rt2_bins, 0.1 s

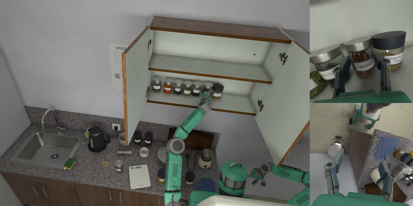R 401 -307 1054, 0 34 -94, 0 94 34, 90. L 769 98 1612, 99 -17 0, -17 -99 0, 58. Base. Camera -565 404 2448, 80 5 -60, 11 -99 6

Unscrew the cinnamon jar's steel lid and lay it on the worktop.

0 128 128 128 128 128 128 56 128 128 133 128 128 128 153 128 128 128
